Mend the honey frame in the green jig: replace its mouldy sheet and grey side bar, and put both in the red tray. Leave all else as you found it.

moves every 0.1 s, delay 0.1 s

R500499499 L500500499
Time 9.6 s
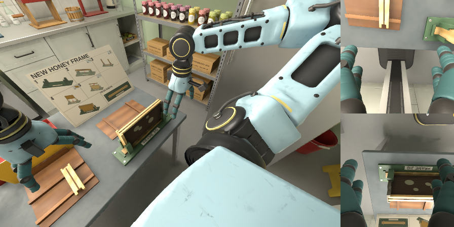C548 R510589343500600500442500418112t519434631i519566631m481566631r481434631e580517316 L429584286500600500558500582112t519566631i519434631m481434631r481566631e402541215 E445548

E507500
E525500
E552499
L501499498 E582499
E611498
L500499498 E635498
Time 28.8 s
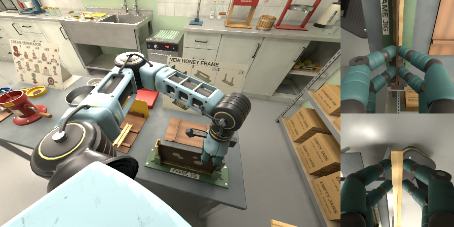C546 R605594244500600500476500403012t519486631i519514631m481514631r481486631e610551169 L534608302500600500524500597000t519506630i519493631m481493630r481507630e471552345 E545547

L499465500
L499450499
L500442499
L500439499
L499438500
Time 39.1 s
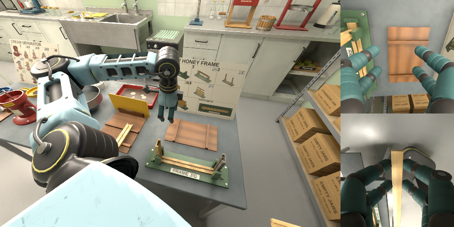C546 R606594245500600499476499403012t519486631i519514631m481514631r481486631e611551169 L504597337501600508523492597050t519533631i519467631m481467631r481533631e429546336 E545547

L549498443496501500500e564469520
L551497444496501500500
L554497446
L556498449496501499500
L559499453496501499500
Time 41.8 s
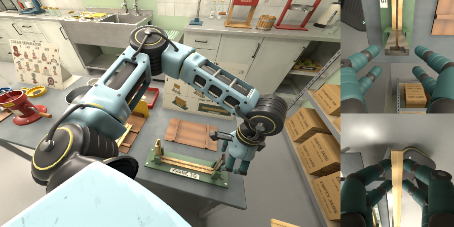C546 R605594244500600500476500403012t519486631i519514631m481514631r481486631e610551169 L550607298500600501525499597050t519533631i519467631m481467631r481533631e487536338 E545547

hold
hold
Lt500488500i500512500m500512500r500488500
hold
Lt500488500i500512500m500512500r500488500
Lt500498499i500504499m500504499r500496499
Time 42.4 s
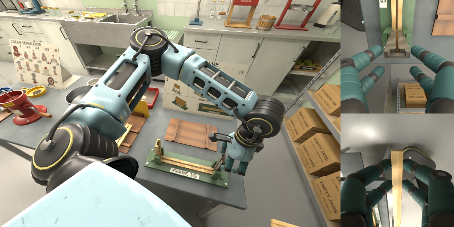C546 R605594244500600500476500403012t519486631i519514631m481514631r481486631e610551169 L550608298500600501525499597032t519523631i519475631m481476631r481524631e487536338 E545547

Lt500496499i500508498m500506498r500494498
Lm500505498r500495498
Lt500494499i500509498m500506499r500494499
Lm500504499r500496499
Li500509498
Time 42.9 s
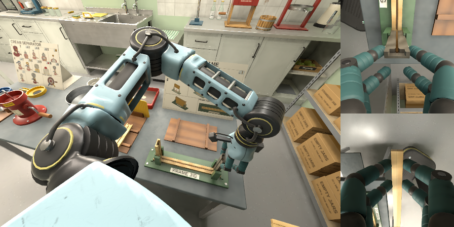C546 R605594244500600500476500403012t519486631i519514631m481514631r481486631e610551169 L550608298500600501525499597030t519522631i519476631m481484629r481517629e487536338 E545547

hold
hold
L499483500
L499467500
L499454500
L498449500
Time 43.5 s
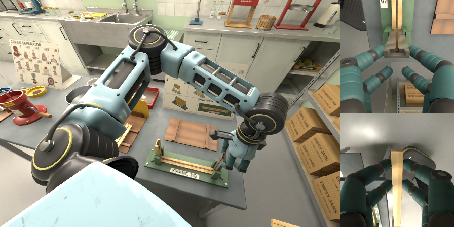C546 R605594244500600500476500403012t519486631i519514631m481514631r481486631e610551169 L550601298501600501525499597030t519522631i519476631m481485629r481515629e486532338 E545547

L495447503
L490448510500501501500
L476460527501503502500e470488504
L462474544503505504500e456496509
L451487555504506505500e446505512
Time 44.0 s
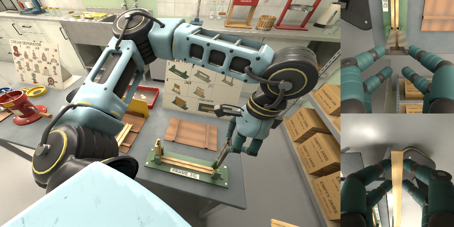C546 R605594245500600500476500403012t519486631i519514631m481514631r481486631e610551170 L547582302500600501526499597030t519522631i519476631m481485629r481515629e479526338 E545547

L447492559504506505500e444511510
L446494560504506506500e444514507
L446494560504506506500e446516503
L446494560504506506500e449517499
L447494560504506506500e453516496
